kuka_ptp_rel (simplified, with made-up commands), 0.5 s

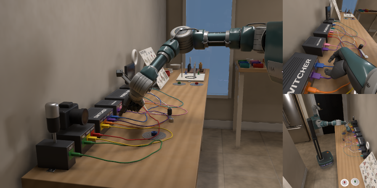R joints 92 31 -121 80 -121 93 4, 638 -288 74, 52 -25 -82, -45 -89 -1, 13, tips 15 26 124, 16 66 125, 6 44 74, -10 40 66, -22 39 59. Torso joints 741. Base. Camera 697 1005 454, -11 -97 -23, -99 11 -2

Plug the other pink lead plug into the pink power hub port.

PTP_REL {A1 -2.33, A2 -1.17, A3 -0.31, A4 -4.22, A5 -0.78, A6 -2.57, A7 -0.97}
GRIP(12.9)
